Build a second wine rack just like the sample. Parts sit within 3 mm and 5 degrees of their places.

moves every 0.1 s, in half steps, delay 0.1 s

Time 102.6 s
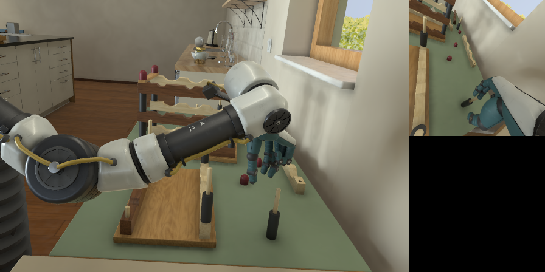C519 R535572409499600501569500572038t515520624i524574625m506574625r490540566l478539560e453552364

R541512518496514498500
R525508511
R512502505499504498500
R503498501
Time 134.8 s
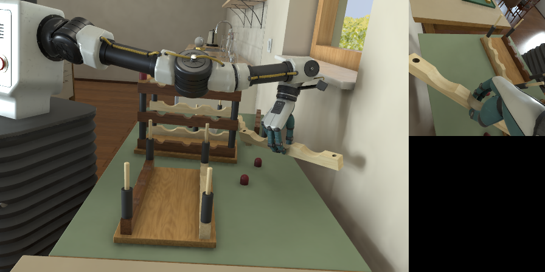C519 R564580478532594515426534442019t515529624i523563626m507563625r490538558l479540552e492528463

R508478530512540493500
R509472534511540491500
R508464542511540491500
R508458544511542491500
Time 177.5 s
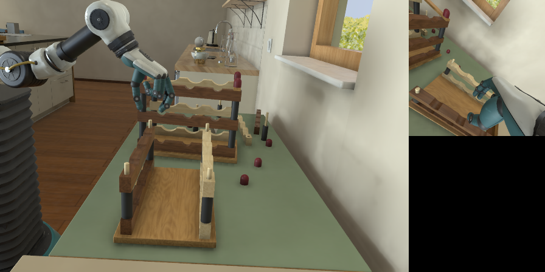C519 R469545451499600500600501504039t515520625i524573625m507574626r490540566l478539560e380532475

R509410527499496498500
R506430522
R501454513
R500474507
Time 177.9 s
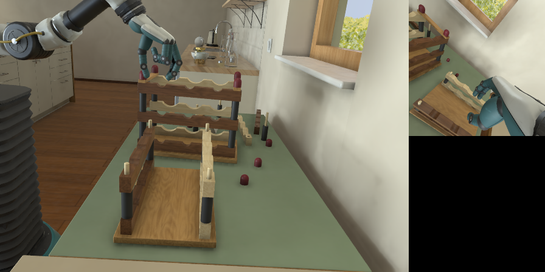C519 R472528455499600499600501507039t515520625i524573625m507574626r490540566l478539560e383515479

hold
hold
hold
hold
hold
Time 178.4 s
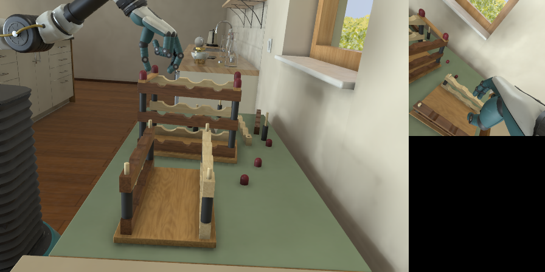C519 R473525456499600499600501507039t515520625i524573625m507574626r490540566l478539560e383512479

R494498506
hold
hold
R497496502
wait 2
B501501502
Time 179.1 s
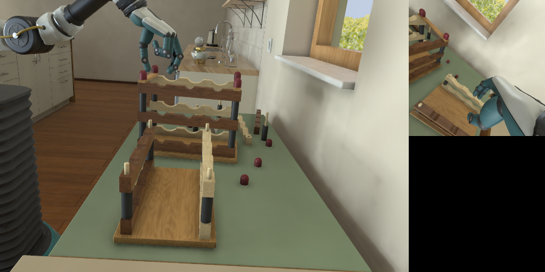C519 R472526456499600499600501507039t515520625i524573625m507574626r490540566l478539560e383513480

B505502508
B511504516
B517507524
B522510533
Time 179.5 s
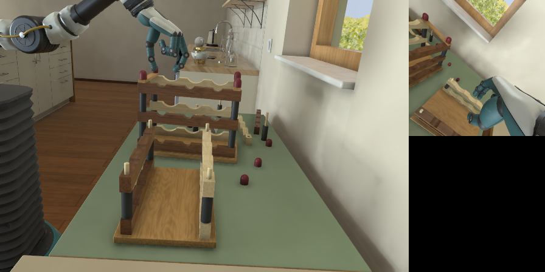C519 R477525463500600500599500510039t515520625i524573625m507574626r490540566l478539560e387513483

B527512540
B531514547
B535515553
B539517558
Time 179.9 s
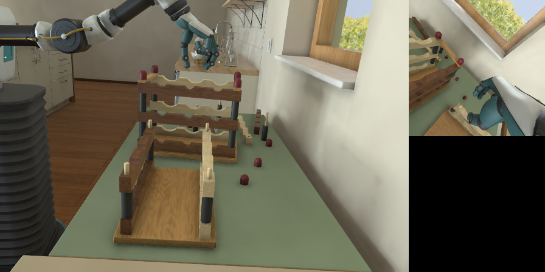C519 R498526493499600499597501523039t515520625i524573625m507574626r490540566l478539560e404512499

B541519561
B543520565
B544520567
B545521568
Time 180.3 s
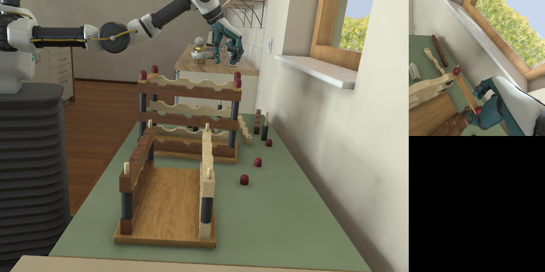C519 R521526541499600499592501540039t515520625i524573625m507574626r490540566l478539560e426513529

B544521567
B542520564
B541519562
B538517558
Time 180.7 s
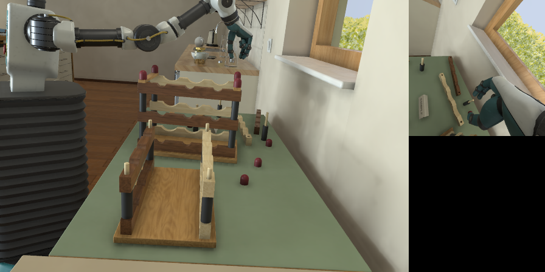C519 R535526596500600499582501557039t515520625i524573625m507574626r490540566l478539560e444513566

B535516554
B531514547
B527512540
B522509533
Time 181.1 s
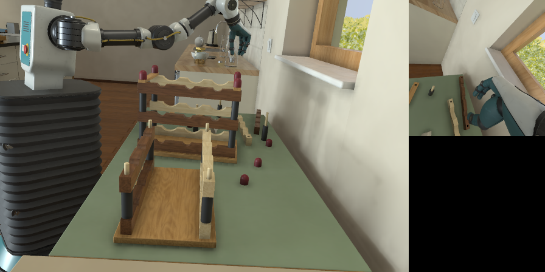C519 R538526640500600499572501569039t515520625i524573625m507574626r490540566l478539560e453513598

B517507525
B511505517
B505502508
hold
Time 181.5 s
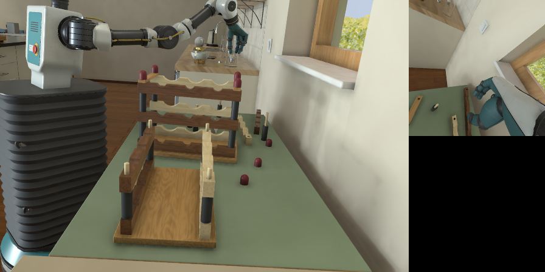C519 R537526659500600499567501574039t515520625i524573625m507574626r490540566l478539560e456513614

hold
hold
hold
hold
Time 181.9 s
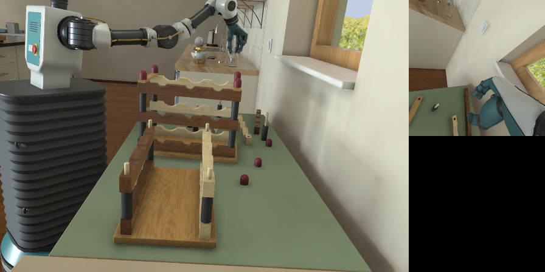C519 R537525659500600499567501574039t515520625i524573625m507574626r490540566l478539560e456513614

hold
hold
hold
hold
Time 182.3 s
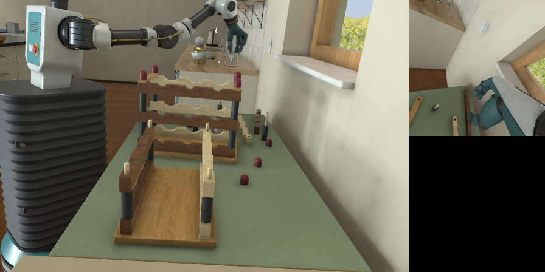C519 R537525659500600499567501574039t515520625i524573625m507574626r490540566l478539560e456513614

hold
R493516504
R492538510500502500500
R486568520500506500500
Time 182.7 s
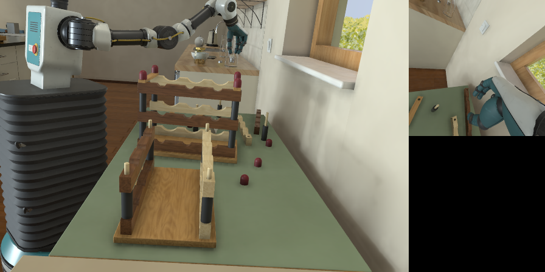C519 R536527659500600499567501574039t515520625i524573625m507574626r490540566l478539560e456514614

R483584526500508500500
R478598529500508500500
R476598530500508500500
R472600528500508500500
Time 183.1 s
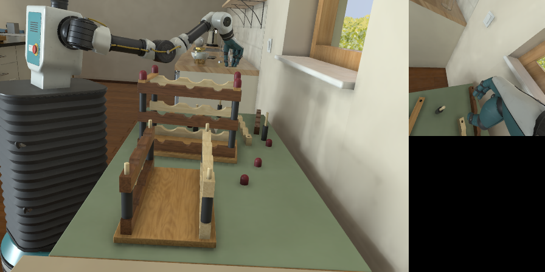C519 R534545665500600499571501570039t515520625i524573625m507574626r490540566l478539560e454528616

R470598527500508500500
R469594523500508500500
R472584519502508499500
R478568513
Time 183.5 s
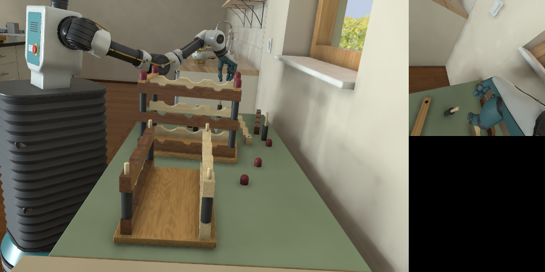C519 R529564670499600499575501566039t515520625i524573625m507574626r490540566l478539560e448543617

R482552508502504499500
R489534504
R492518502
R497506502
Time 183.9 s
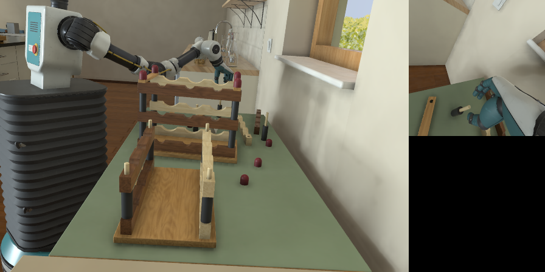C519 R526574671500600500576500565039t515520625i524573625m507574626r490540566l478539560e444552616

R496500500
hold
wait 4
R498494501
R500494500
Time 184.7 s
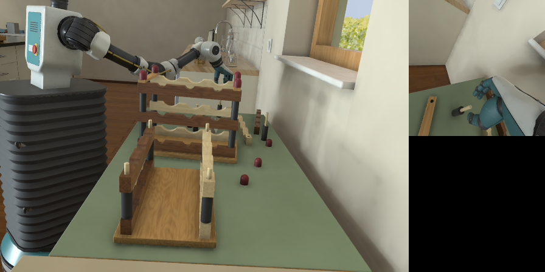C519 R526575671500600500576500565039t515520625i524573625m507574626r490540566l478539560e444552616

hold
hold
hold
R496518498
R495542496
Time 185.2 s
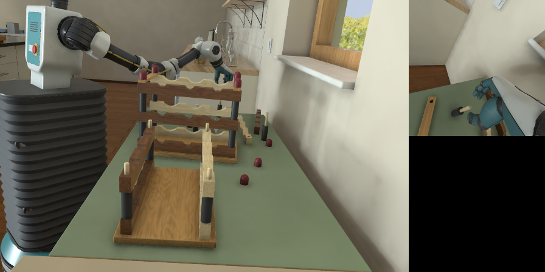C519 R526574671500600500576500565039t515520625i524573625m507574626r490540566l478539560e444552616

R495570496
R496578498
R496578498
R497566499
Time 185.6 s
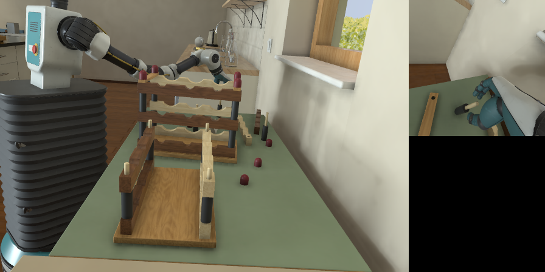C519 R526586671500600500576500565039t515520625i524573625m507574626r490540566l478539560e442557614

R497546499499500498500
R496530500
R496516500
R497506499500500500500
